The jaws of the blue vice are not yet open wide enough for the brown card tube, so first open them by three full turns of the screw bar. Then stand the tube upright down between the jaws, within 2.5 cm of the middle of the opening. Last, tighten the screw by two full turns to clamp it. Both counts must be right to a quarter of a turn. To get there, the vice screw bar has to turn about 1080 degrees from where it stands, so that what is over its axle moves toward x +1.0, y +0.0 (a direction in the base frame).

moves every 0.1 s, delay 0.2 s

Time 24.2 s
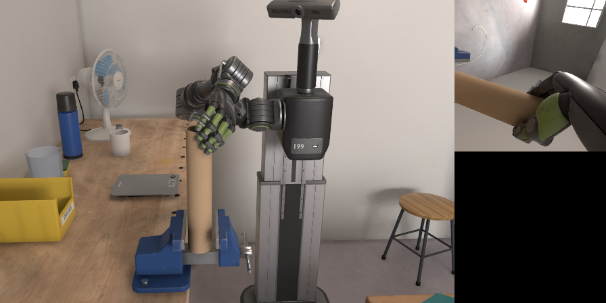C520 R485574472428558463546499411051t516515613i525583613m507583614r489581611l472578598e471577572

Rt500498500i500502500m500502500r500503500l500503499
Rt500497500i500502500m500503500r500503500l500503499
Rt500495500i500504499m500506500r500508500l500506498
Rm500505500l499510497
Rt500498500l499510497
hold
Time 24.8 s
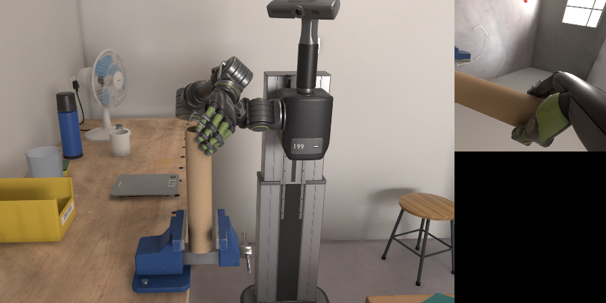C520 R485574472428558463546499411059t516512613i525586613m507587614r489586611l473579598e471577572

hold
hold
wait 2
R509497503t500497500i500507499m500504500r500503500l500503499
R523493508t500491500i500512497m500509500r500509500l500506497
R540494511502499502500t501489500i500514496m500509500r500510499l500506497e508493489
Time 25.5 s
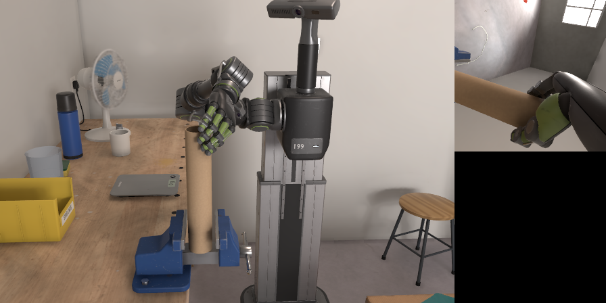C520 R485574472428558463545499411062t516510613i525586613m507590614r489590611l472589595e471577571

R552500512506497505500i500510497m500508500l499506497e513490483
R556512509510495509500r500503499e517489479
R554522505512494511500t500498500e520489477
R548531502513493511500
R544537500513493512500
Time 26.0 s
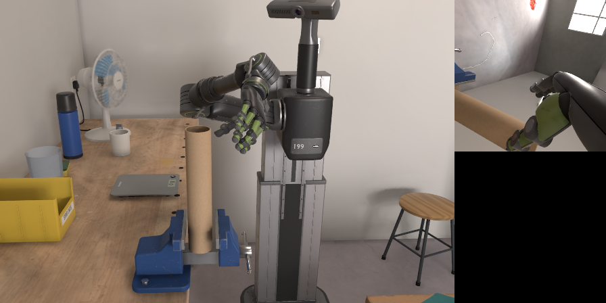C520 R506575476425555464549512414084t516499613i525598610m507602614r489600611l471597591e478572563

R538543498514493512500
R533547496514492513500
R526550495513492512500e520508479
R520553495512493512500e518512481
R513556496512494511500e515516483
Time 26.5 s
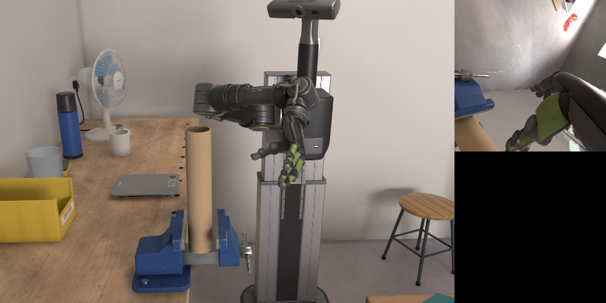C520 R526596475418546467554542427084t516498613i525599610m507602614r489602610l471597591e489571552

R506557496511494509500
R499553496508495507500
R494548498506496506500
R492537499505497504500
R491529500503498503500e497512499
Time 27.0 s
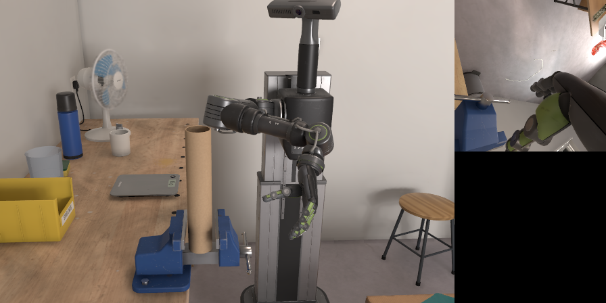C520 R529624472414538466551563442084t516498613i525599610m507602614r489602610l471597591e495578545

R492520500e496511500
R494513501
R497506501500500500500
R500502501
hold
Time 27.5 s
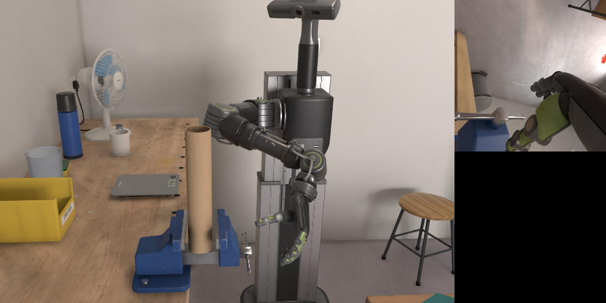C520 R525637472413536466550567445084t516498613i525599610m507602614r489602610l471597591e494583545

hold
hold
R485499502500499500500
R470501505
R470509513
R482519521
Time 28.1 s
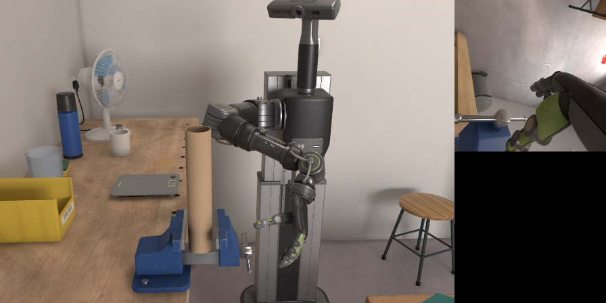C520 R523637472413536465550568446084t516498613i525599610m507602614r489602610l471597591e492582546

R494532521e489513507
R499543516500499499500e496518501
R501548502501498497500e502519496
R502546487501497496500e509517491
R503539471501495494500t504507502e512516489
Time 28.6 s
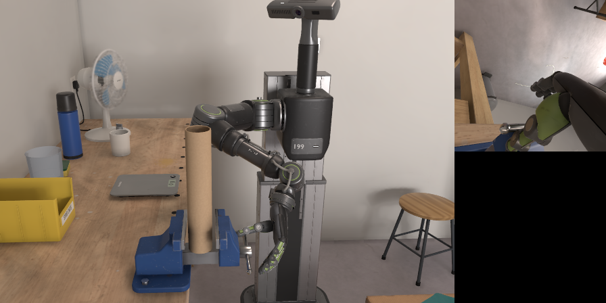C520 R515651479414537464551567446084t513494612i525599610m507602614r489602610l471597591e484588551

R504526458500493492500t504509503
R504506451500493492500t503511503
R503489449500495494500t500513503
R502472454499498497500t498512502
R501459462499500501500t495511501e519492489
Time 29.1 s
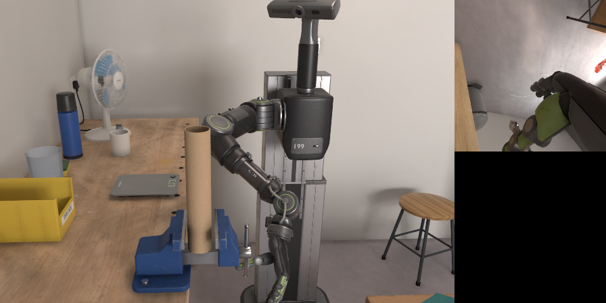C520 R516664463421546458562562452084t521494613i525599610m507602614r489602610l471597591e493593545

R499450478500503505500t494508501e513486494
R497446495500505507500t492501500e505480499
R496449516500505507500t491496499e492478506
R494458533500505506500t490491498e481480513
R493474545500504505500t492487498e474486518
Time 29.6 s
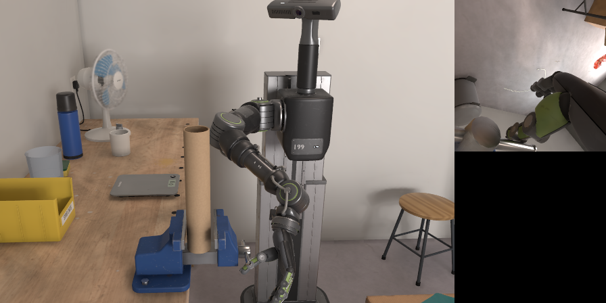C520 R516645452417541462556565449073t521511615i525599610m507602614r489602610l471597591e497586543

R493490551t495483497e473491520
R494510551t499481497e474502519
R494526544t501482497
R496542531t503485497
R497548516500500499500t506489498
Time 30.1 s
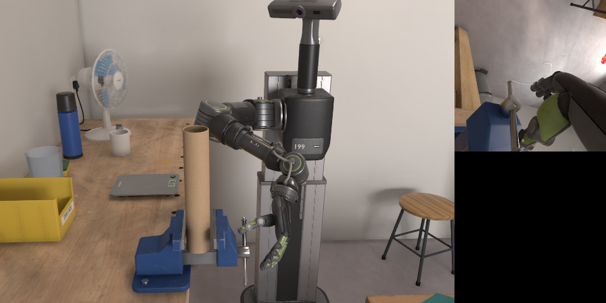C520 R514639474414537464551567446082t507502613i525599610m507602614r489602610l471597591e484583552

R500550498500498497500t508495499
R501546482501496494500t510500501
R502535467501494492500t512505503e511517490
R503521456500493491500t510508504
R503501451500494493500t507510504
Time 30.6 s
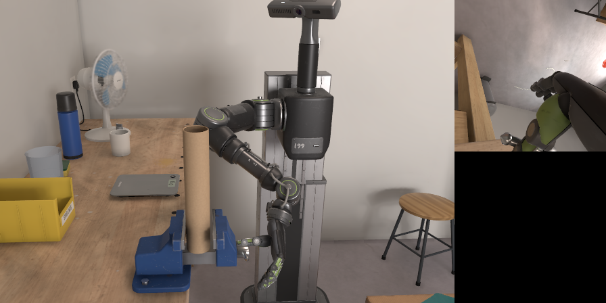C520 R514661475417541462555566449084t513486609i525599610m507602614r489602610l471597591e488591548

R502484450500496495500t502514504
R500468457499498499500t500515504
R499456467499501502500t495514503e516491491
R498449484500503505500t492510502
R496447502500505507500t489503500
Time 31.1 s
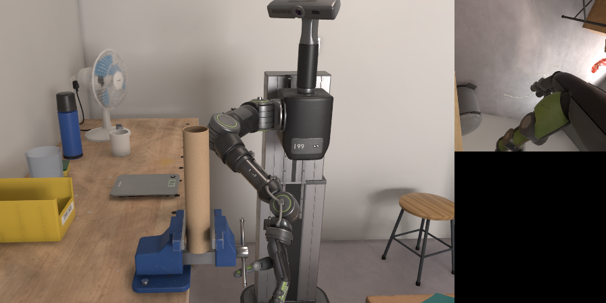C520 R515657454421546458562562451084t530498613i525599610m507602614r489602610l471597591e497590543

R495453523500505507500t489496499
R494462538500504506500t490490498
R494479549500503504500t489486498e472490520
R494496552t491482497
R494517548t496482497
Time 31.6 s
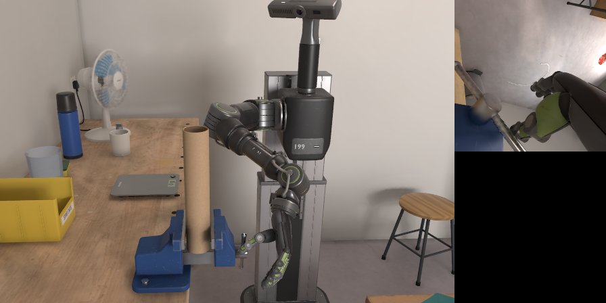C520 R513637461415537463552567447072t517512615i525599610m507602614r489602610l471597591e490581548

R495530540t500484497
R497532527t502487497
R497525515t505491498
R499513506t507496499
R501505502t509500501
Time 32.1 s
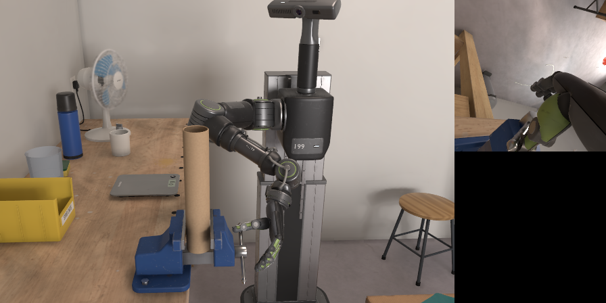C520 R511647480414537465551568446084t508492611i525599610m507602614r489602610l471597591e483584553

Rt509502502
Rt508504502
R501500501500500500500t507506502
Rt505506502
R506498502t503505501
